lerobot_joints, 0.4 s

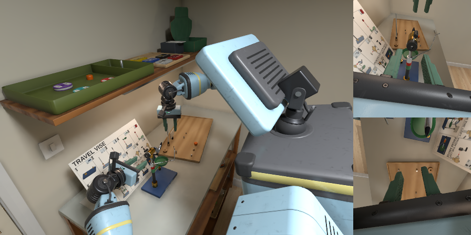R joints 126 28 -108 83 -72 88 -64, 530 -175 276, 1 -4 -100, 91 41 -1, 36. L joints 61 30 -36 87 -68 64 -63, 537 67 247, 6 -97 -24, -99 -4 -9, 39. Torso joints 493. Base. Camera 86 508 782, 45 -75 -48, -87 -49 -4
{"right_j1.pos": 125.8, "right_j2.pos": 28.4, "right_j3.pos": -107.5, "right_j4.pos": 82.7, "right_j5.pos": -71.6, "right_j6.pos": 88.1, "right_j7.pos": -63.6, "right_grip.pos": 33, "left_j1.pos": 61.2, "left_j2.pos": 29.9, "left_j3.pos": -36.4, "left_j4.pos": 86.6, "left_j5.pos": -68.5, "left_j6.pos": 64.4, "left_j7.pos": -63.4, "left_grip.pos": 35, "t1.pos": 493.2, "forward.pos": 0.0, "left.pos": 0.0, "turn_left.pos": 0.0}

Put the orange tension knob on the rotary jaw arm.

{"right_j1.pos": 125.3, "right_j2.pos": 43.5, "right_j3.pos": -108.1, "right_j4.pos": 88.2, "right_j5.pos": -75.1, "right_j6.pos": 88.9, "right_j7.pos": -93.0, "right_grip.pos": 33, "left_j1.pos": 63.1, "left_j2.pos": 31.5, "left_j3.pos": -38.1, "left_j4.pos": 90.2, "left_j5.pos": -74.4, "left_j6.pos": 63.4, "left_j7.pos": -65.8, "left_grip.pos": 35, "t1.pos": 493.9, "forward.pos": -0.1, "left.pos": 0.1, "turn_left.pos": 0.0}
